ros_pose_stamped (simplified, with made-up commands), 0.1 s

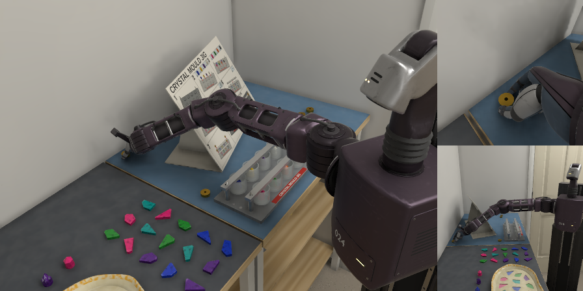R 441 -722 12, 53 -35 -77, -55 -83 -1, 12, tips 13 23 105, 12 57 105, 5 37 56, -8 34 50, -18 33 45. Base. Camera 488 395 759, -25 -78 -57, -94 35 -6
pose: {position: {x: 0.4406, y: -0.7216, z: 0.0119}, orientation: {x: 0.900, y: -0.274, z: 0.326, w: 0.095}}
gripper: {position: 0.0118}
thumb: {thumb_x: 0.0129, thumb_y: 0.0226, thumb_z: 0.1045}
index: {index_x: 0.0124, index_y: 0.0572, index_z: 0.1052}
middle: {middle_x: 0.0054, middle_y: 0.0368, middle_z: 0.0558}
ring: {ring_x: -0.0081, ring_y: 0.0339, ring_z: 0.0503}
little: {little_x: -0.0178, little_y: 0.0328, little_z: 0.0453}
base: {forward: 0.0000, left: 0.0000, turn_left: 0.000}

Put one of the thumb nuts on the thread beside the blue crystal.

pose: {position: {x: 0.4432, y: -0.7197, z: 0.0348}, orientation: {x: 0.905, y: -0.255, z: 0.329, w: 0.087}}
gripper: {position: 0.0000}
thumb: {thumb_x: 0.0129, thumb_y: 0.0312, thumb_z: 0.1025}
index: {index_x: 0.0135, index_y: 0.0487, index_z: 0.1032}
middle: {middle_x: 0.0054, middle_y: 0.0368, middle_z: 0.0540}
ring: {ring_x: -0.0081, ring_y: 0.0345, ring_z: 0.0491}
little: {little_x: -0.0174, little_y: 0.0338, little_z: 0.0447}
